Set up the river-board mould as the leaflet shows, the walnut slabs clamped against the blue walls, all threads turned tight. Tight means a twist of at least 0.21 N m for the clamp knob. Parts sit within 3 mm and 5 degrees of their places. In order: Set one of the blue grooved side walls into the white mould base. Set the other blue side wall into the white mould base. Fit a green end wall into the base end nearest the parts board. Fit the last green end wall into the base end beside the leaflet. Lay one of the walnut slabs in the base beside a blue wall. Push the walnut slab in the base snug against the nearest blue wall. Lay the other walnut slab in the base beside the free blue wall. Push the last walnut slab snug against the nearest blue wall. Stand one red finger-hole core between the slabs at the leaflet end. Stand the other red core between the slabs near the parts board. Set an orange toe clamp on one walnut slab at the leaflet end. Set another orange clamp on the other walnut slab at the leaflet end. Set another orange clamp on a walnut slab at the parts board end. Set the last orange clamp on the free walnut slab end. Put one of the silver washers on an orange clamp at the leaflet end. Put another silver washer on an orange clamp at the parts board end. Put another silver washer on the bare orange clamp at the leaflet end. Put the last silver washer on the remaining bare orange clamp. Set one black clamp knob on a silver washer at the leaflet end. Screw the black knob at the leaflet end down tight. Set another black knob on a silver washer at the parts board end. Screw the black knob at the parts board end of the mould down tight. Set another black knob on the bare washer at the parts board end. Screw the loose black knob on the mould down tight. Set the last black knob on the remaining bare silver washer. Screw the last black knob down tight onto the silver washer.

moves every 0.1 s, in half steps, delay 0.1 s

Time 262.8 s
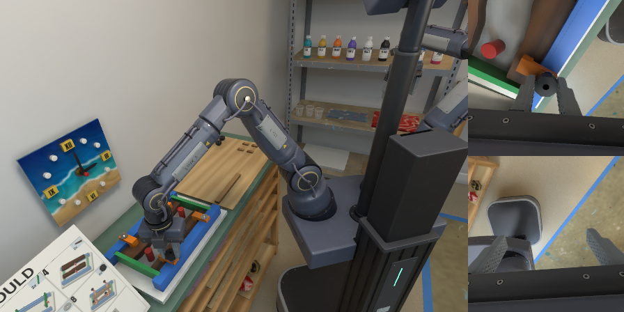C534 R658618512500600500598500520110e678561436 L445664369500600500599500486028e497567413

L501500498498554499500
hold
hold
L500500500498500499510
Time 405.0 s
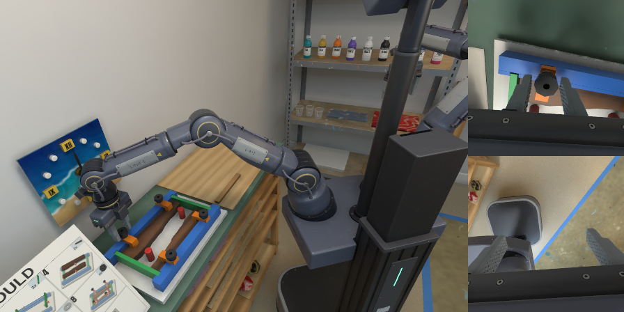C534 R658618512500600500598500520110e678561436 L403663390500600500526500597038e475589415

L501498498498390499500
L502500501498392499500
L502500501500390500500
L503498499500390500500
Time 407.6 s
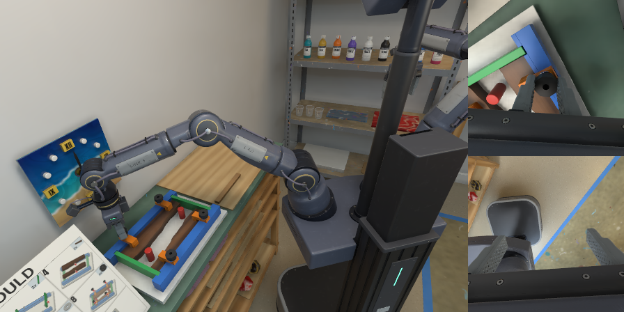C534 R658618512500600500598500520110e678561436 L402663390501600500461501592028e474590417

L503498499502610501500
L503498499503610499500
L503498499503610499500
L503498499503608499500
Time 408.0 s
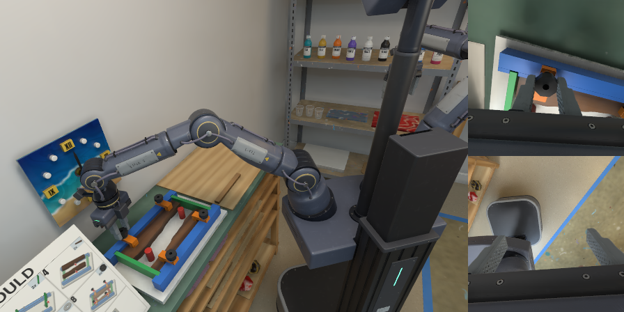C534 R658618512500600500598500520110e678561436 L402663390500600499538501593028e475589415

L503498499503610499500
L503498499503608499500
L503498499503608499500
L503498499503610499500
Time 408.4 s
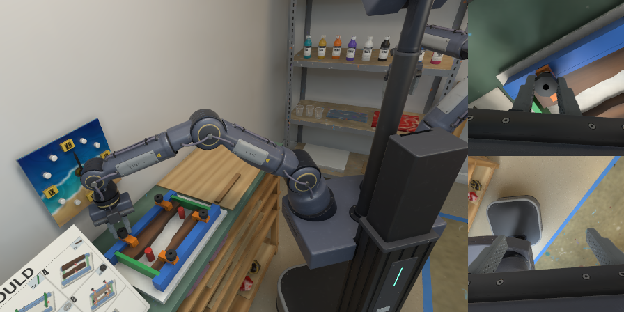C534 R658618512500600500598500520110e678561436 L402663391500600499592500539028e476588412

L503498499503610499500
L503498499501610498500
L503498499501610498500
L503498499501596498500
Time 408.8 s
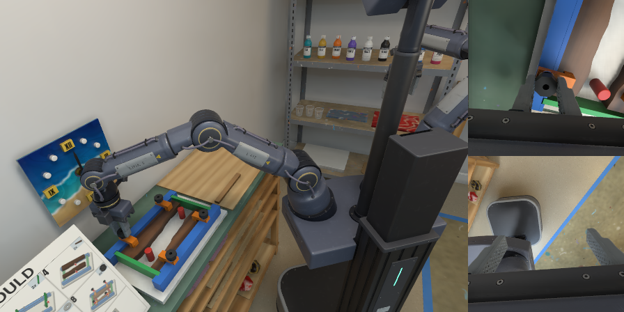C534 R658618512500600500598500520110e678561436 L402663391500600500593500464028e477588409

L503498499501554498500
hold
hold
L503498499501498498510
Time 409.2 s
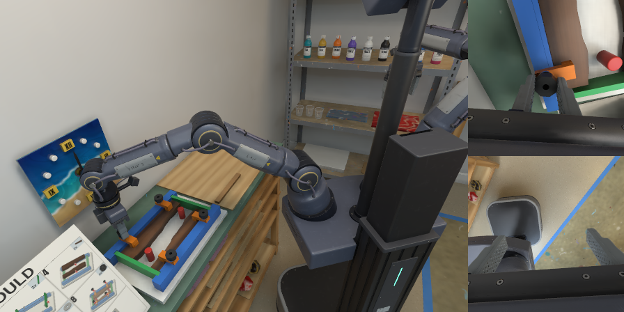C534 R658618512500600500598500520110e678561436 L403664391500600500568500427028e477588407

hold
hold
hold
L502500501500498500500
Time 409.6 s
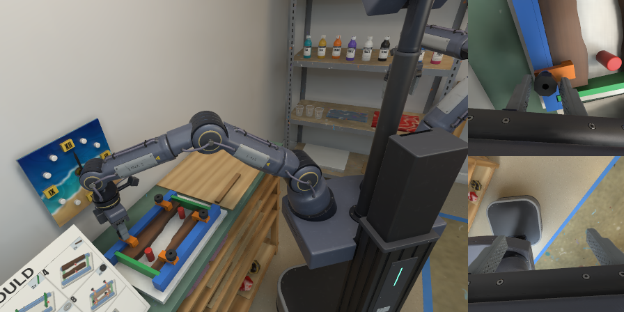C534 R658618512500600500598500520110e678561436 L403663390500600500569500428038e477588407

L502498501500466500500
L502498501500424500500
L500498500500398500500
L503498499500390500500
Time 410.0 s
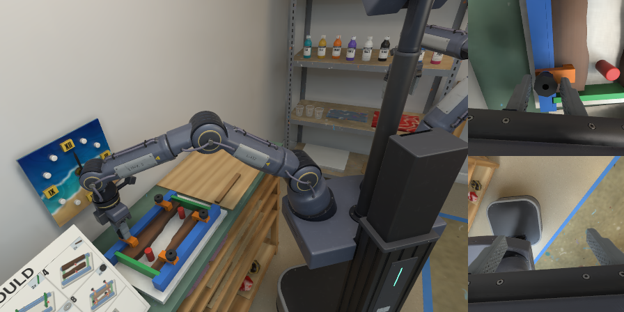C534 R658618512500600500598500520110e678561436 L403664390500600500585500447038e477588408

L503498499500388500500
L503498499498390499500
L502498501501390498500
L502498501500390500500
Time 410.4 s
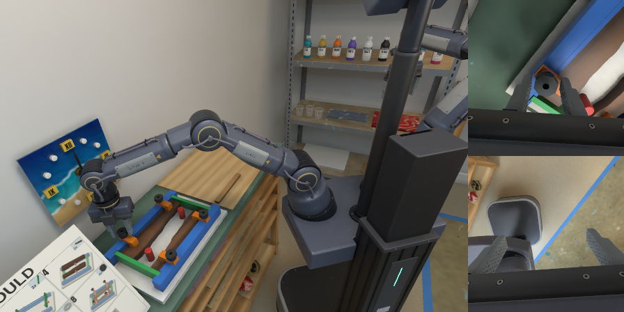C534 R658618512500600500598500520110e678561436 L403664390500600500598500522038e476588411

L500498500500392500500
L502498501500392500500
L503498499500388500500
L503498499498390499500
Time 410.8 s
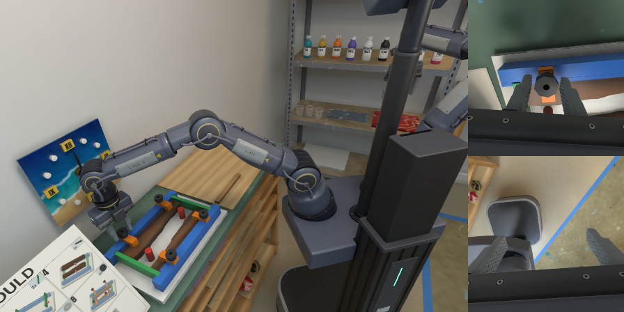C534 R658618512500600500598500520110e678561436 L402664390500600501553499585038e475589414

L502498501500390500500
L502498501500390500500
L503498499500390500500
L501498498501392498500
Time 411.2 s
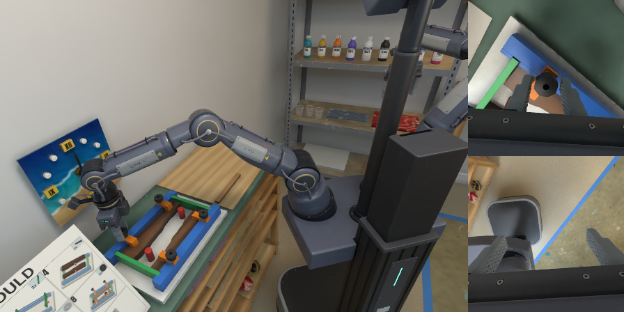C534 R658618512500600500598500520110e678561436 L403664391500600500477500597038e475589417

L503498499501392498500
L503498499500390500500
L503498499498390499500
L502498501500392500500
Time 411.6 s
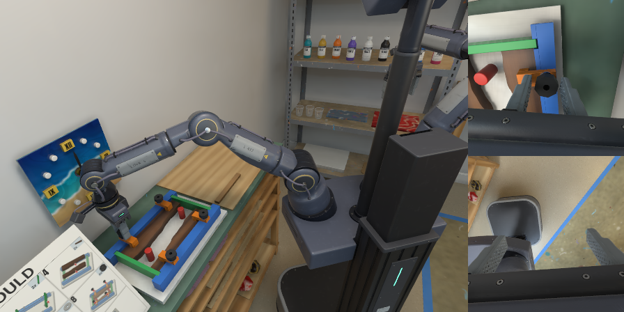C534 R657618512500600500598500520110e678561436 L403664390501600501415500553038e473590419

L502498501500426500500
L503498499500466500500
hold
hold
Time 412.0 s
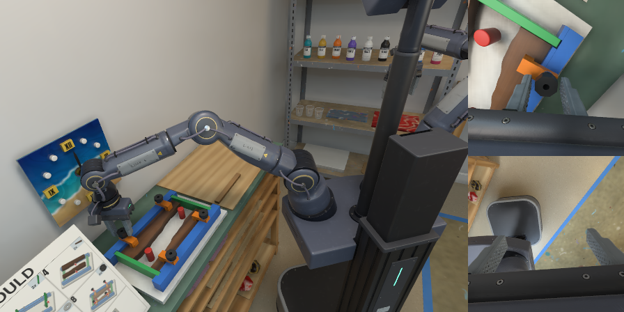C534 R658618512500600500598500520110e678561436 L403663390501600501400501503038e473591421

L502498501500502500461
hold
hold
hold
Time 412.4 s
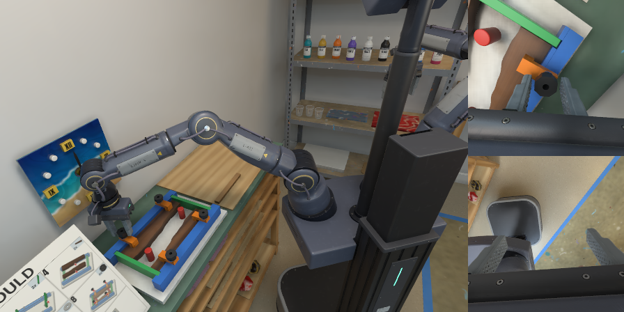C534 R658618512500600500598500520110e678561436 L402663390501600501400501503038e473591421

hold
hold
L503500499500502500500
L503500499499534502500
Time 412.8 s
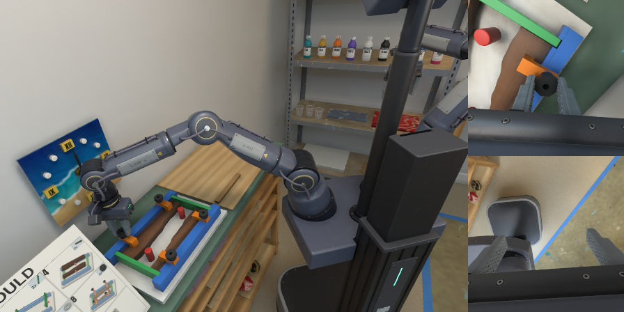C534 R658618512500600500598500520110e678561436 L403663391501600501400501503028e473591421

L503500499500576500500
L503500499500602500500
L501500498502612501500
L501500498502612501500
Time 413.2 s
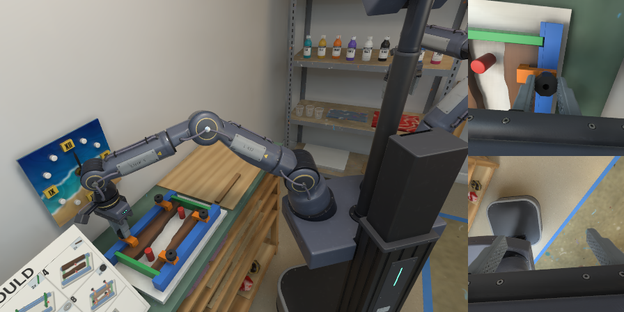C534 R658618512500600500598500520110e678561436 L403663390501600500416501554028e473590419

L501500498502610501500
L503500499502608501500
L503500499502610501500
L503500499502608501500
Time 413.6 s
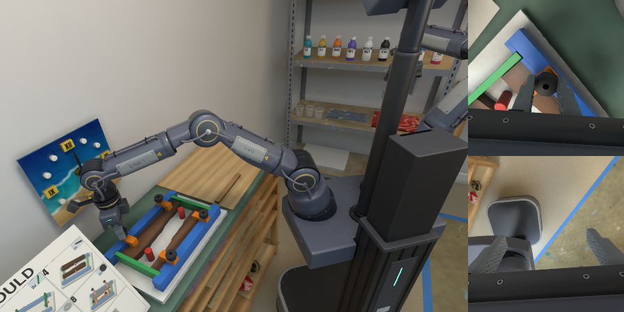C534 R658618512500600500598500520110e678561436 L403664390501600500479501598028e474590417

L503500499502610501500
L503500499502610501500
L503500499503610499500
L503500499503610499500
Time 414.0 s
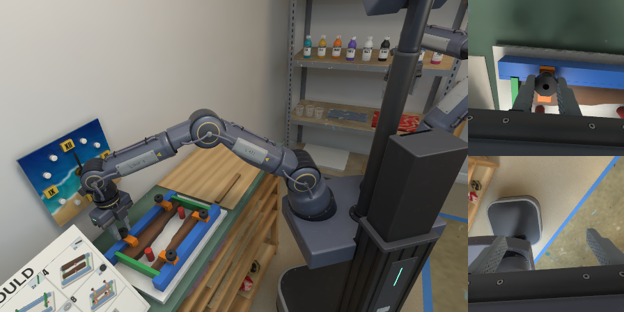C534 R658618512500600500598500520110e678561436 L403664390500600499554501584028e475588414

L503500499503610499500
L503500499503610499500
L503500499503608499500
L503500499503610499500
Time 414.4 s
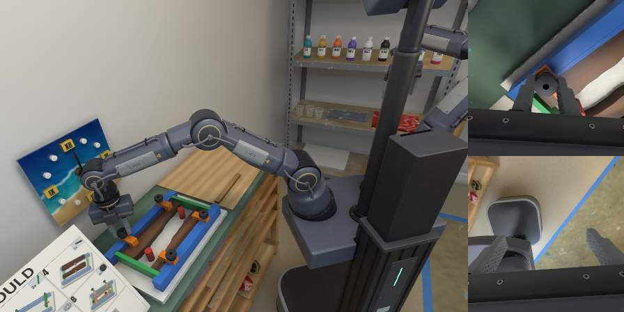C534 R658618512500600500598500520110e678561436 L402664390500600500598500521028e476588411

L503500499503610499500
L503500499501608498500
L503500499501606498500
L503500499501574498500
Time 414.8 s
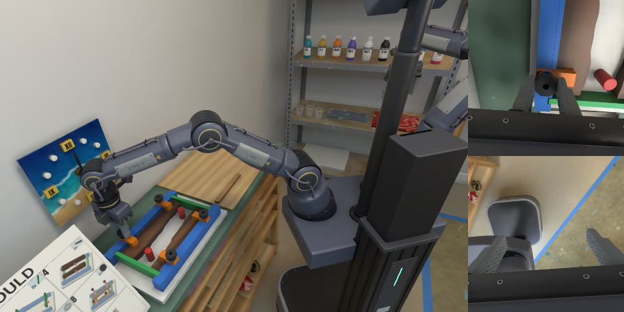C534 R658618512500600500598500520110e678561436 L402664390500600500584500446028e477588408

L503500499501534498500
L503500499501508498500
hold
hold
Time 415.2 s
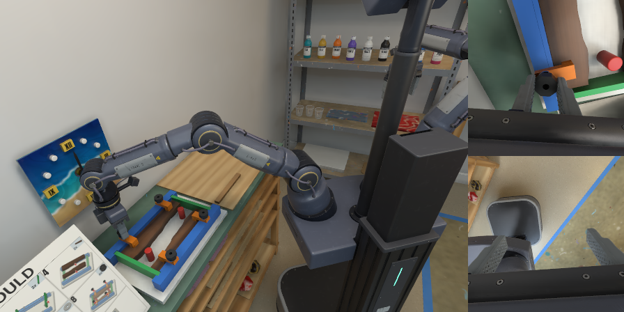C534 R658618512500600500598500520110e678561436 L402664390500600500569500427028e477588407

L503500499501500498510
hold
hold
hold
L502496501500496500500
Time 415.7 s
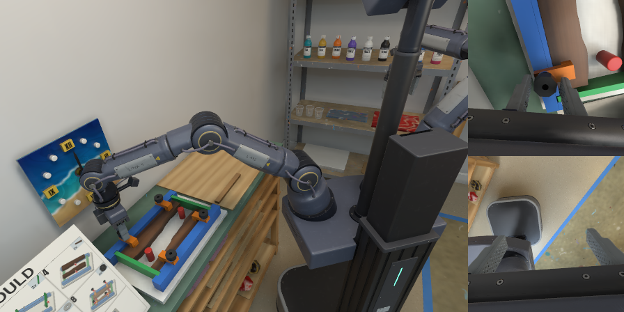C534 R658618512500600500598500520110e678561436 L403664390500600500569500427038e477588407

L502496501500464500500
L502498501500424500500
L500498500500398500500
L500498500500392500500
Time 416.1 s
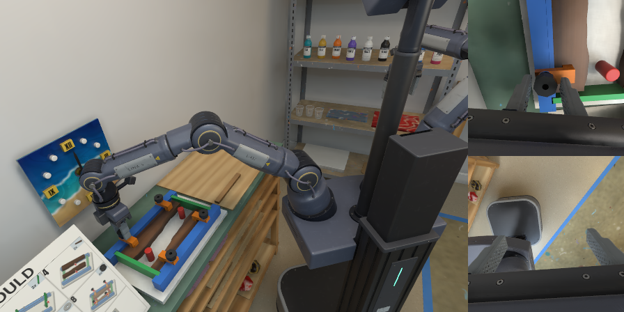C534 R658618512500600500598500520110e678561436 L403664390501600500585500448038e477588408

L502498501500390500500
L503498499500390500500
L503498499500392500500
L503498499498392499500
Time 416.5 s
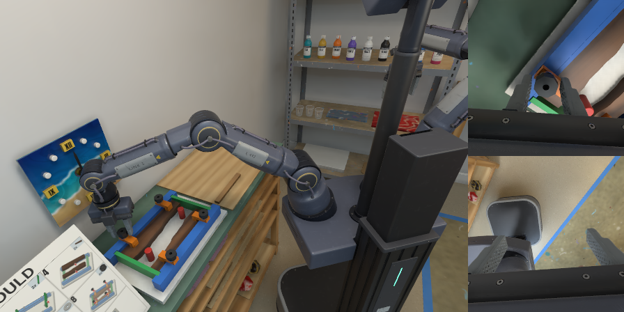C534 R658618512500600500598500520110e678561436 L403664390500600501597500523038e476588411

L502498501498390499500
L502498501500388500500
L502498501500392500500
L503498499500392500500
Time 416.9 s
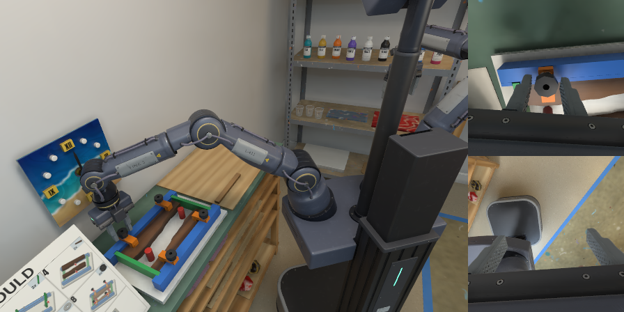C534 R658618512500600500598500520110e678561436 L402664390500600500553500585038e475589414

L500498500500392500500
L503498499500388500500
L503498499500390500500
L503498499500390500500
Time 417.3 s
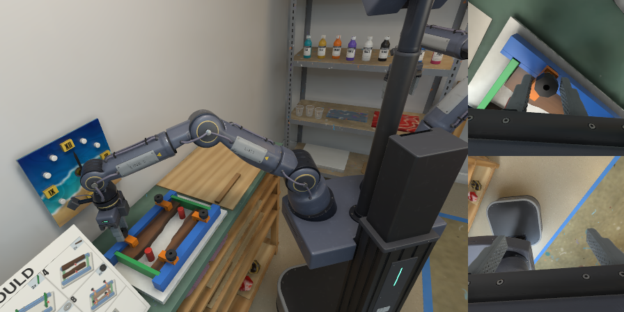C534 R658618512500600500598500520110e678561436 L402664390500600500478500597038e474589417

L502498501500392500500
L502498501500392500500
L503498499500390500500
L503498499500396500500
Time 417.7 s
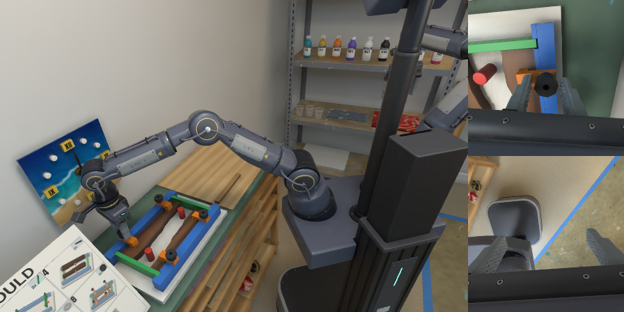C534 R658618512500600500598500520110e678561436 L402664390500600500415500552038e474590419

L503498499500428500500
L502498501500466500500
hold
hold
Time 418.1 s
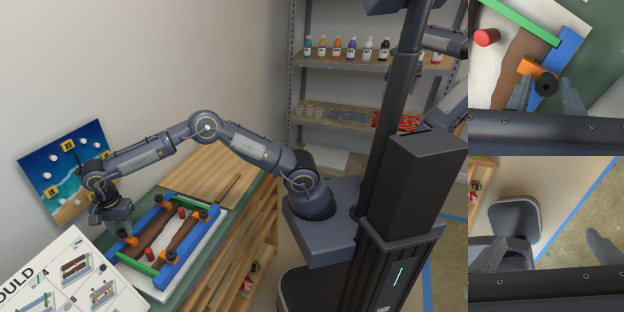C534 R658618512500600500598500520110e678561436 L403664390500600500400500502038e473591421

L501498498500502500461
hold
hold
hold
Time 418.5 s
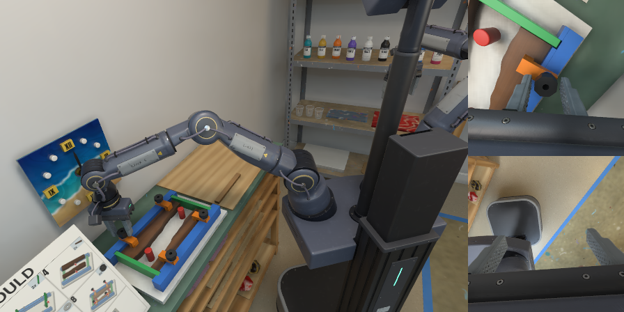C534 R658618512500600500598500520110e678561436 L402664390500600500400500503038e473591421

hold
hold
L503498499500502500500
L503498499500536500500
L503500499500578500500
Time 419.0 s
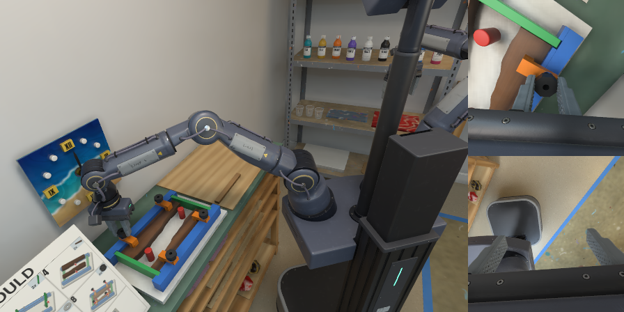C534 R658618512500600500598500520110e678561436 L403664390500600500400500503028e473591421

L503500499502602501500
L503500499502610501500
L503500499500608500500
L503500499502608501500
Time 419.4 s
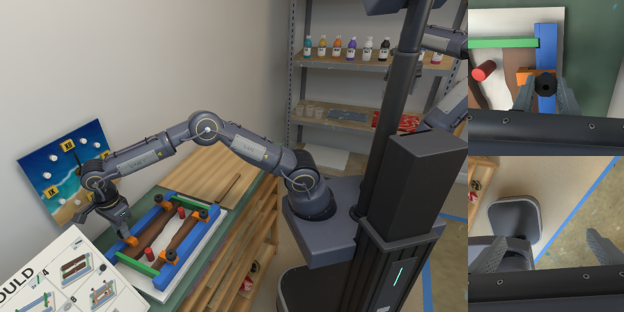C534 R658618512500600500598500520110e678561436 L402664390500600500422500563028e474590419

L503500499502610501500
L503500499502610501500
L503500499502610501500
L503500499502610501500
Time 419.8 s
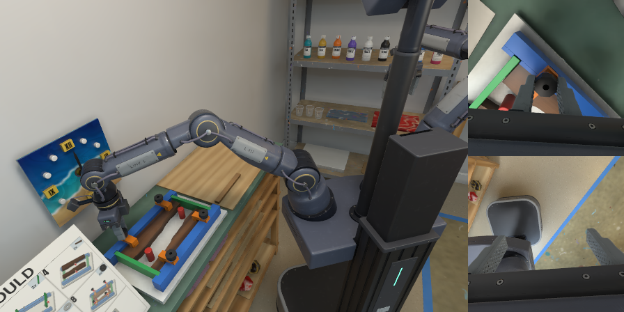C534 R658618512500600500598500520110e678561436 L402664390500600500489500599028e474589416

L503500499502610501500
L503500499503610499500
L503500499503608499500
L503500499503608499500
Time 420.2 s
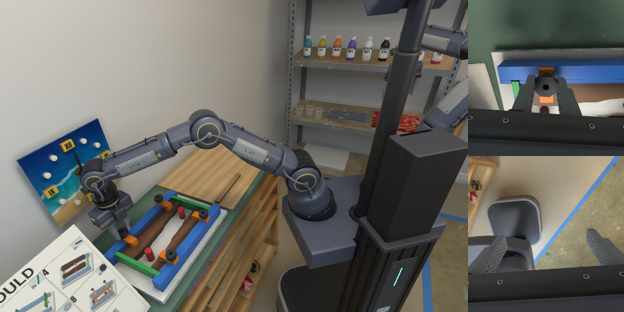C534 R658618512500600500598500520110e678561436 L402664391500600500563500578028e475589413

L503500499503610499500
L503500499503612499500
L503500499503612499500
L503500499501608498500
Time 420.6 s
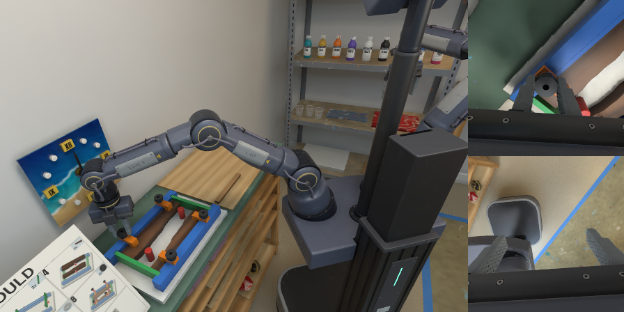C534 R658618512500600500598500520110e678561436 L402664391500600500599500511028e476588411

L501500498501608498500
L501500498501608498500
L501500498501574498500
L501500498501534498500
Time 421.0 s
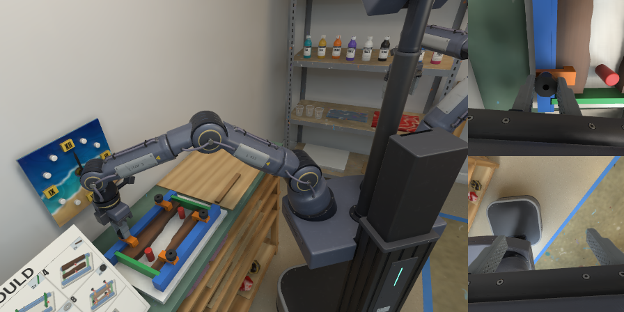C534 R658618512500600500598500520110e678561436 L403664391500600500579500438028e477588408

hold
hold
L501498498500500500500
hold
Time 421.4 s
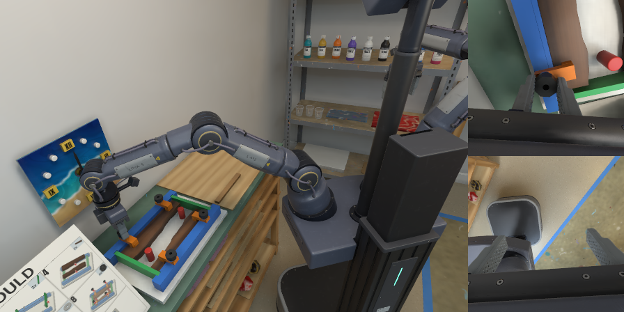C534 R658618512500600500598500520110e678561436 L403664391500600500568500427028e477588407

hold
hold
L503498499500500500500
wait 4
L501498498500500500510
hold
hold
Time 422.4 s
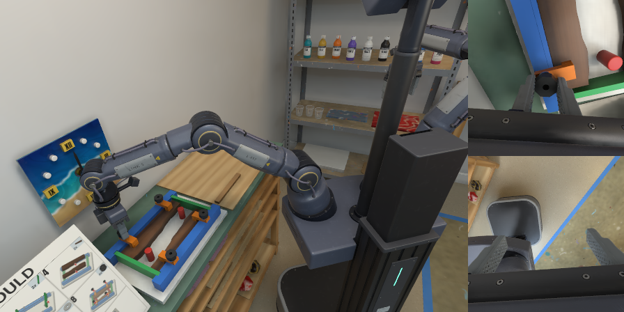C534 R658618512500600500598500520110e678561436 L403664391500600500568500426028e477588407

L502498501
L502498501500478500500
L502498501500436500500
L503498499500402500500
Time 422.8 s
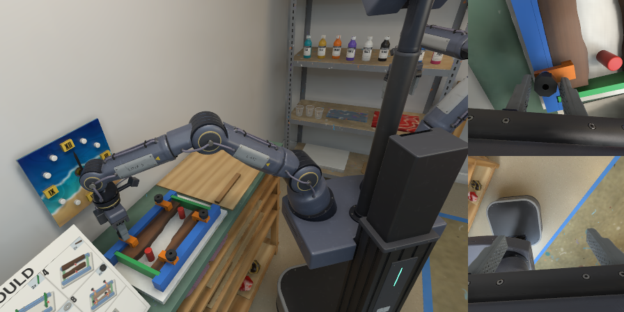C534 R658618512500600500598500520110e678561436 L403664390500600500571500430038e477588407

L503500499500392500500
L502498501500392500500
L502498501500392500500
L502498501500392500500
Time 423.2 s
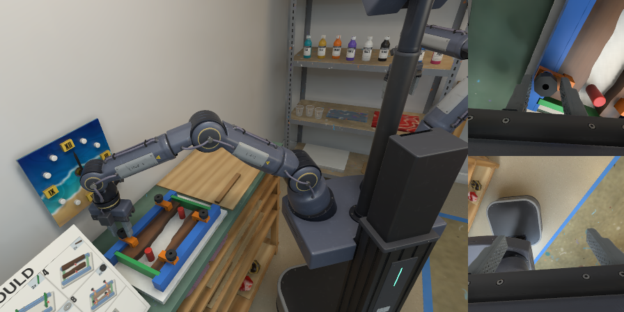C534 R658618512500600500598500520110e678561436 L403664390500600500600500496038e476588410

L501498498500390500500
L501498498500390500500
L503498499500392500500
L502498501501392498500
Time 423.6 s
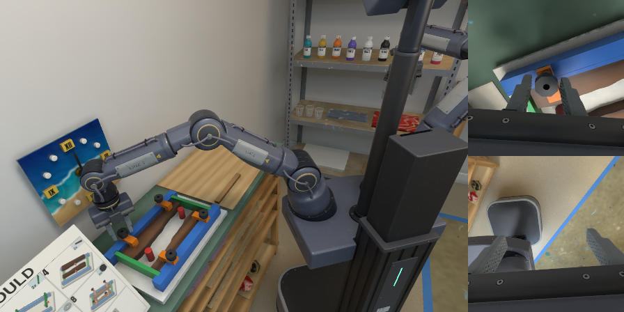C534 R658618512500600500598500520110e678561436 L402664390500600500573500568038e475589413

L502498501501392498500
L503498499500392500500
L503500499498392499500
L503498499498392499500
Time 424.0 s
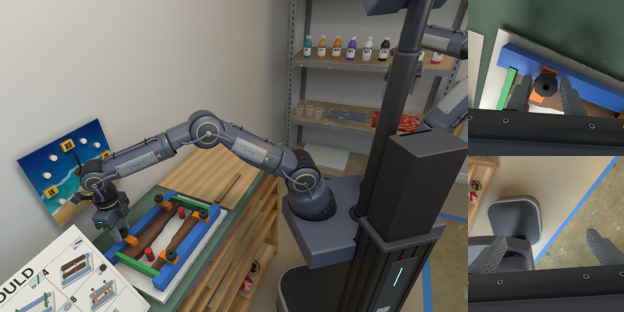C534 R657618512500600500598500520110e678561436 L403664390500600501504499600038e475589415

L502498501500390500500
L503498499500390500500
L503498499500388500500
L500498500500390500500
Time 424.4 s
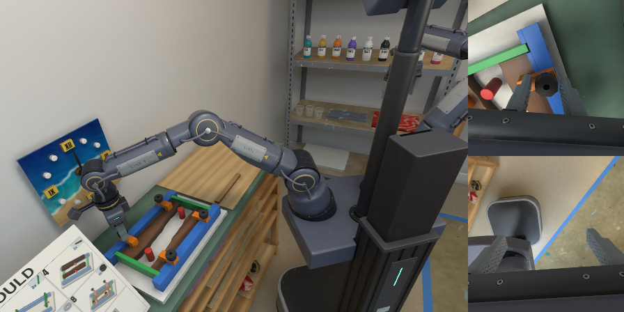C534 R658618512500600500598500520110e678561436 L403664390500600500433500574038e474590418

L502498501500390500500
L503498499500410500500
L503498499500452500500
hold
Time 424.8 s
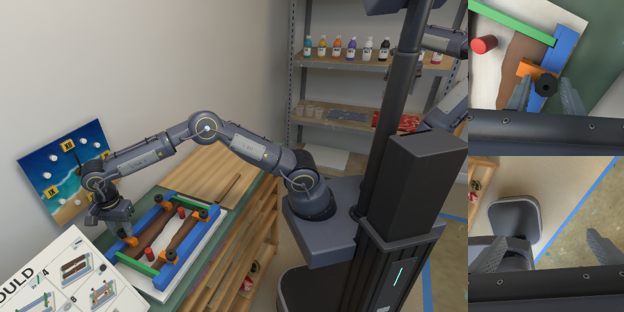C534 R658618512500600500598500520110e678561436 L403664390500600501400500509038e473591421

hold
hold
L503498499500500500461
hold
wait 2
